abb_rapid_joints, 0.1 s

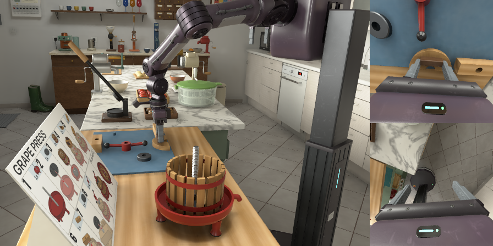R joints -36 137 51 118 -74 33 156, 422 -207 395, 0 0 -100, 0 -100 0, 110. L joints 44 80 -79 89 -56 -4 156, 350 478 46, -2 -5 -100, 87 -49 0, 55. Torso joints 903. Base. Camera -629 1206 500, 72 -63 -31, -65 -76 3
T_ROB_R: MoveAbsJ [-36.1,136.8,50.8,118.1,-74.1,33.0,156.2], vmax, fine, tool0;
T_ROB_R: g_MoveTo 110.0;
T_ROB_L: MoveAbsJ [43.8,80.2,-79.3,88.9,-55.6,-3.6,156.4], vmax, fine, tool0;
T_ROB_L: g_MoveTo 55.2;
Set_torso [903.5];
Set_base [0.0,0.0,0.0];

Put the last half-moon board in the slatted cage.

T_ROB_R: MoveAbsJ [-36.1,136.7,50.8,118.2,-74.2,32.9,156.3], vmax, fine, tool0;
T_ROB_L: MoveAbsJ [45.1,83.0,-77.8,92.2,-58.4,-3.3,157.4], vmax, fine, tool0;
T_ROB_L: g_MoveTo 41.4;
Set_base [-0.2,-0.1,0.0];
